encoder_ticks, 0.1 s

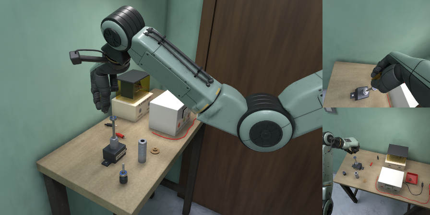R joints -17 44 80 -27 -95 39, 785 133 192, 1 0 -100, 86 -52 1, 4, tips 20 44 148, 31 67 150, 8 66 150, -13 52 68. Torso joints 667. Camera 359 542 484, 44 -77 -45, -85 -52 6
1854,2546,2954,1742,962,2490,4,20,44,148,31,67,150,8,66,150,-13,52,68,667

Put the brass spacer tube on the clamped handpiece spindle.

1864,2517,2995,1745,948,2475,0,21,54,145,30,61,148,7,61,148,-13,52,68,667
